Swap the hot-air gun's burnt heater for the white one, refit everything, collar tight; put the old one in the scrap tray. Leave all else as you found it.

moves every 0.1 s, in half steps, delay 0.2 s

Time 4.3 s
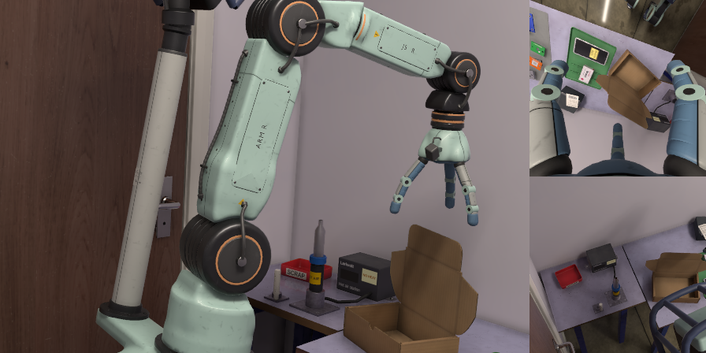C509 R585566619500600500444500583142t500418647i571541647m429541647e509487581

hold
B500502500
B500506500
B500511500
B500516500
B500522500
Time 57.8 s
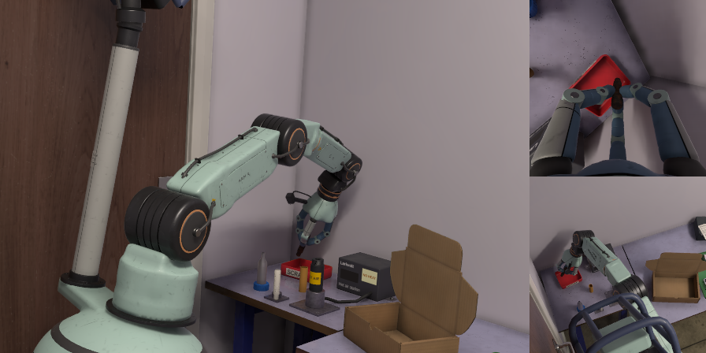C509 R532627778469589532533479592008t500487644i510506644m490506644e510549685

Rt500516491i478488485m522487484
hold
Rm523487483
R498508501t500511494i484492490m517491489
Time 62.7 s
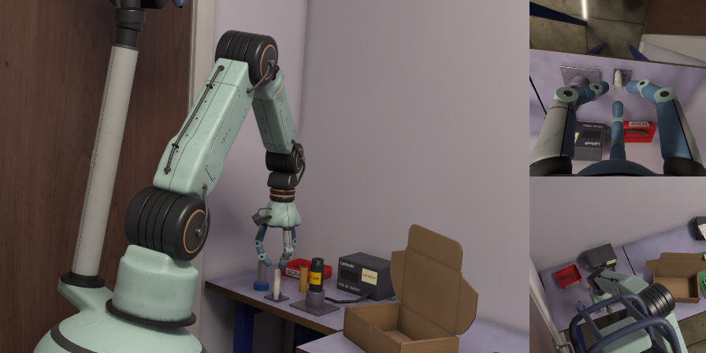C509 R515625720500600500461500592030t500477646i520511647m480512647e492504659

R501546502
R500550500t500504500i496498500m504498500
R500544500
R500532500t500504500i496498500m504498500
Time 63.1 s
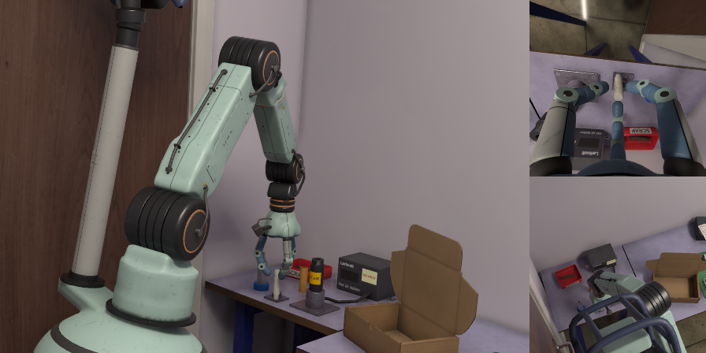C509 R515632720500600500461500592030t500477646i520511647m480512647e494507662

R500516500t500504500i496498500m504497500
R500504500t500504500i496498500m504497500
Rt500504500i496497500m504497500
Rt500504501i496497500m505498500
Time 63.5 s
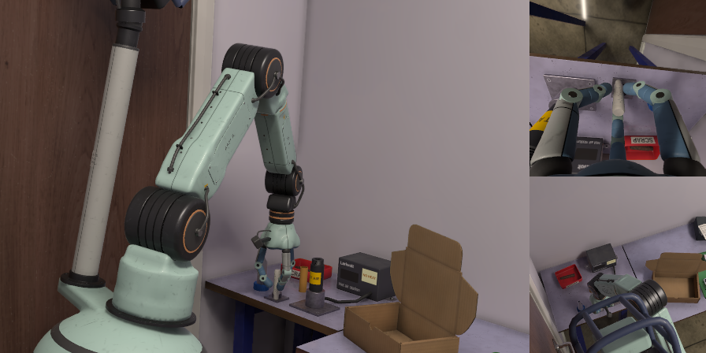C509 R515638720500600500461500592019t500483646i515509647m485509647e495510665

Rt500504501i495497500m505498500
Rt500502499i496498498m504498498
R500498500t500507495i489494493m511494493
R500482500t500512492i482490488m517490488
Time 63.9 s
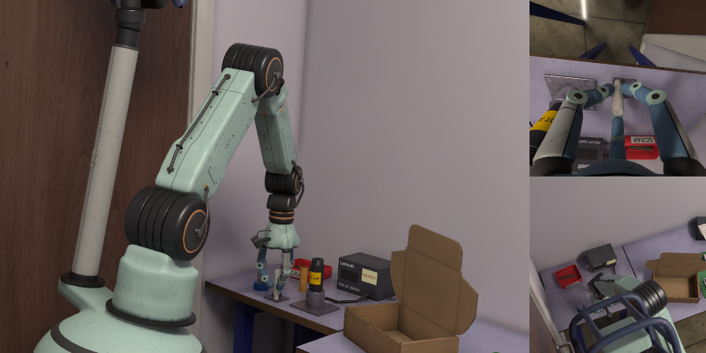C509 R515638720500600500461500592012t500486648i512507648m488507648e495510665

R500462500500498500500t500514492i481490487m519490487
R502444499500492500500i482490488m518491488
R506436498500484500500m518491489
R515426496500476500500
